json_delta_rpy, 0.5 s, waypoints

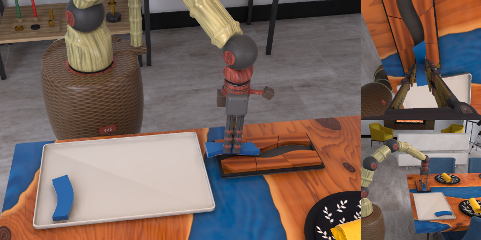R 662 245 850, 0 0 -100, 92 -38 0, 27. Base. Camera 1505 -246 1678, -73 30 -62, 37 93 1

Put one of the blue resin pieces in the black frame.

{"arm": {"position": {"x": 3.4, "y": 10.8, "z": -1.4}, "grip": 0.11}, "base": {"forward": 0.0, "left": -0.1, "turn_left": 0.0}}
